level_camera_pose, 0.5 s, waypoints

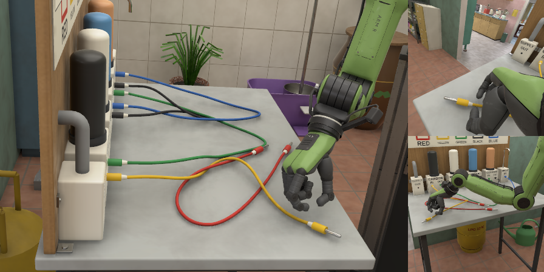R 242 511 844, 19 94 -30, -83 -1 -55, 12, tips 17 28 107, 18 66 108, 6 43 74, -10 40 66. Base. Camera 1317, 4 41 91, 100 -9 0
R560628461519594470417499445012t500500500i500500500m500500500r500500500 B500500500

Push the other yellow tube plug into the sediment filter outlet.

R560632458520594471417500445007t500501499i500498499m499500500r500501500
